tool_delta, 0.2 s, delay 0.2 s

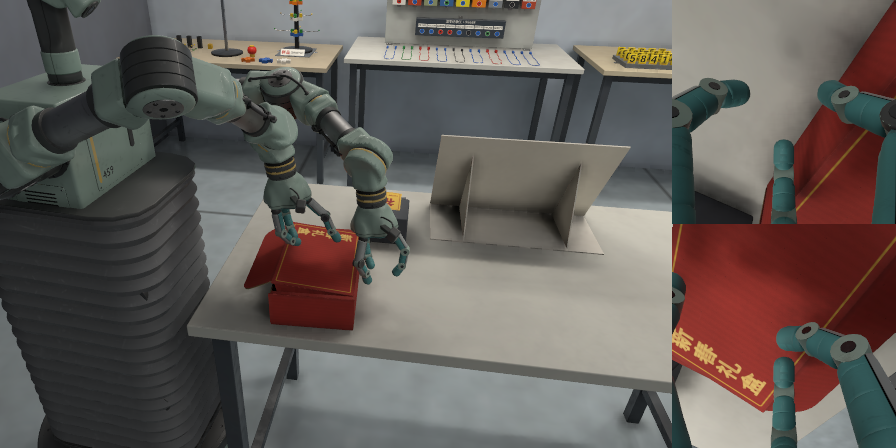R -73 563 901, 18 98 -2, -98 18 12, 59, tips 0 -81 146, 3 1 143, -24 14 147. L 94 620 875, 12 99 -12, -63 -2 -78, 56, tips 0 36 147, 32 -18 147, -31 -18 146. Base. Camera 1469, 1 50 86, 100 -1 0

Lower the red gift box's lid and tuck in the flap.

R509575492521500498499t500500500i500500500m500499501 L493504497501500495501t500500500i500500500m500500500 B500500500
